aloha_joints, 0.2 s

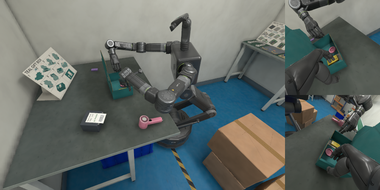R joints 91 11 -58 43 101 -105 -73, 575 -76 918, -12 -5 -99, -37 93 0, 32, tips 15 24 125, 21 70 125, 4 71 125, -12 70 122, -27 73 109. L joints 102 58 -88 105 112 -62 -21, 468 176 914, -12 -4 -99, -40 92 1, 54, tips 15 -12 124, 24 -81 126, 6 -81 125, -10 -40 66, -22 -39 60. Torso joints 197. Base. Camera 363 966 1569, -1 -73 -68, -100 -1 2
[1.783, 1.017, -1.539, 1.834, 1.963, -1.087, -0.365, 0.57, 0.015, -0.012, 0.124, 0.024, -0.081, 0.126, 0.006, -0.081, 0.125, -0.010, -0.040, 0.066, -0.022, -0.039, 0.060, 1.597, 0.199, -1.013, 0.745, 1.766, -1.834, -1.277, 0.33, 0.015, 0.024, 0.125, 0.021, 0.070, 0.125, 0.004, 0.071, 0.125, -0.012, 0.070, 0.122, -0.027, 0.073, 0.109, 0.197, 0.000, 0.000, 0.000]

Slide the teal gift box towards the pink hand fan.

[1.745, 1.012, -1.558, 1.837, 1.934, -1.042, -0.375, 0.49, 0.015, -0.015, 0.124, 0.024, -0.076, 0.126, 0.006, -0.076, 0.125, -0.010, -0.040, 0.066, -0.021, -0.039, 0.059, 1.571, 0.214, -1.065, 0.769, 1.796, -1.785, -1.290, 0.25, 0.015, 0.029, 0.125, 0.021, 0.065, 0.125, 0.004, 0.067, 0.125, -0.012, 0.064, 0.122, -0.027, 0.068, 0.109, 0.197, 0.000, 0.000, 0.000]
